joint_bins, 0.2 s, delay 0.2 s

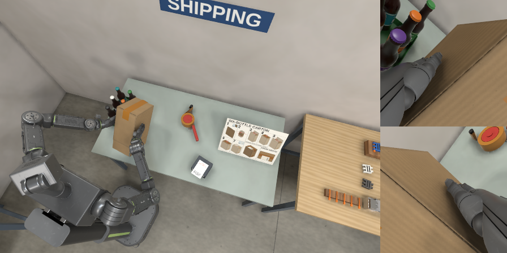R joints 21 14 -43 104 18 -50 122, 528 69 1038, 26 95 -20, 75 -32 -57, 25, tips 47 87 62, 23 121 81, 4 130 84, -14 122 81, -34 103 72. L joints 81 60 -119 110 156 15 37, 527 142 1038, 26 -95 -19, -75 -33 57, 26, tips 47 -87 62, 23 -121 81, 4 -129 85, -15 -122 81, -33 -101 75. Torso joints 865. Base. Camera 180 -531 2370, 36 18 -91, 45 -89 0

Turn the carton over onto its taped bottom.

128 128 128 127 129 129 128 68 128 128 128 128 128 128 128 127 129 128 127 129 128 128 128 128 128 128 128 128 128 128 34 128 128 128 128 128 128 128 128 128 128 129 129 128 128 128 128 128 128 128
